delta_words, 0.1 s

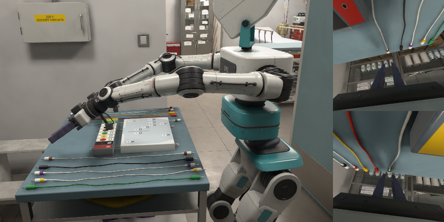R -460 486 1347, -85 53 -3, 4 0 -100, 22. L -414 433 990, -82 57 -1, -1 -3 -100, 22. Base. Camera 523, 0 32 95, 100 2 0

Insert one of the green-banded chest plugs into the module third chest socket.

R up 1 L left 17 down 38 near 3 tipaway 2 ccw 4 tipleft 1 B500500500
